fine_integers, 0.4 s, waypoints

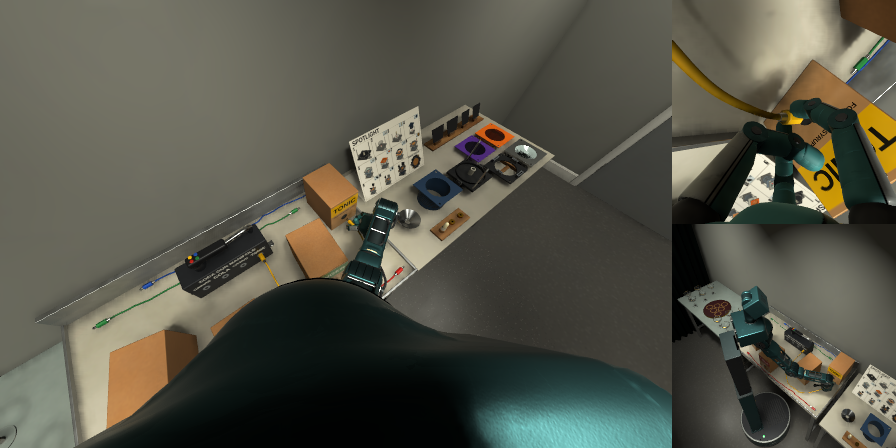R 542 -182 906, 56 40 -73, 59 42 69, 24, tips 0 29 107, 14 8 153, -13 8 152. Base. Camera 96 -14 1706, 50 -11 -86, -20 -98 0
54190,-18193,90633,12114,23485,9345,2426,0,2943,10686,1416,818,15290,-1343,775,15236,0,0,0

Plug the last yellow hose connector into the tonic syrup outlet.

55819,-17311,90169,12129,23482,9315,953,0,2919,10759,-108,-60,14476,299,-162,14303,11,0,-1
